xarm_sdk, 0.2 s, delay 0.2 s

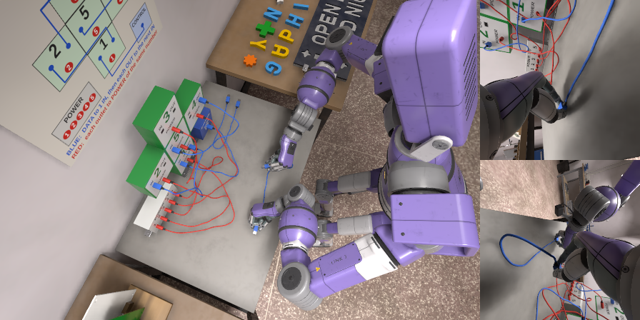R 385 -43 97, 64 19 -74, -24 97 4, 1, tips 15 36 125, 16 59 126, 7 45 63, -10 43 56. L 404 171 14, 14 62 -77, -98 19 -3, 1, tips 14 -36 124, 15 -60 126, 6 -44 71, -10 -40 63. Base. Camera 440 326 1094, 5 -35 -93, -99 -13 -1
right.set_servo_cartesian([385.4, -43.1, 97.2, 176.8, 41.8, -168.3])
right.set_gripper_position(8)
right.move_thumb(15.0, 35.7, 124.8)
right.move_index(16.5, 58.6, 126.1)
right.move_middle(6.8, 44.7, 62.7)
right.move_ring(-9.9, 42.8, 55.7)
left.set_servo_cartesian([404.2, 170.7, 13.5, -178.1, 39.3, -99.8])
left.set_gripper_position(7)
left.move_thumb(14.4, -36.2, 123.9)
left.move_index(15.3, -60.0, 126.2)
left.move_middle(6.2, -43.8, 70.8)
left.move_ring(-9.9, -40.5, 62.8)
base.move(0.0, 0.0, 0.0)

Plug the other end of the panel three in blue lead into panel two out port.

right.set_servo_cartesian([385.5, -43.0, 97.3, 176.8, 41.8, -168.3])
right.set_gripper_position(0)
right.move_thumb(17.0, 47.7, 121.3)
right.move_index(17.9, 47.1, 122.2)
right.move_middle(6.8, 44.8, 62.7)
right.move_ring(-9.9, 42.5, 55.8)
left.set_servo_cartesian([402.4, 172.2, 25.6, -178.8, 39.2, -100.2])
left.set_gripper_position(0)
left.move_thumb(17.2, -56.0, 115.5)
left.move_index(20.3, -35.6, 115.6)
left.move_middle(6.2, -43.9, 66.7)
left.move_ring(-9.9, -40.5, 58.6)
base.move(0.1, 0.1, 0.0)
